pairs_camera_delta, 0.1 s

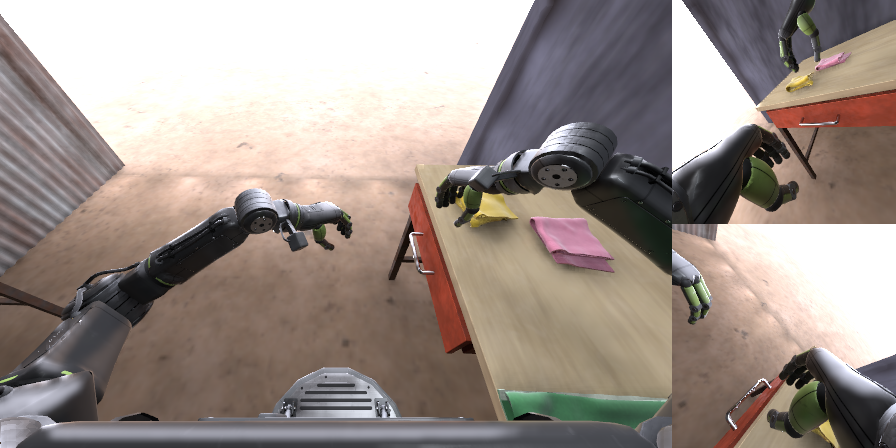R 253 -27 495, 0 66 75, -28 -72 64, 44, tips 15 17 124, 21 77 125, 4 76 126, -13 77 121, -28 79 110. L 5 39 557, 32 62 72, -74 63 -22, 33, tips 15 -23 124, 21 -71 125, 4 -71 125, -12 -71 122, -27 -74 109. Base. Head 0 49. Camera 1277, 0 -66 -75

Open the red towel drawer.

R: position x=+19 y=-10 z=+7 rotation rx=+0.3 ry=+0.4 rz=+0.5 grip=-1 thumb thumb_x=+0 thumb_y=+0 thumb_z=+0 little little_x=+0 little_y=+0 little_z=+0 | L: position x=+26 y=+2 z=+11 rotation rx=+2.9 ry=+6.8 rz=+1.4 grip=-1 thumb thumb_x=+0 thumb_y=+0 thumb_z=+0 middle middle_x=+0 middle_y=+0 middle_z=+0 little little_x=+0 little_y=+0 little_z=+0 | base forward=+0 left=+0 turn_left=+0.0
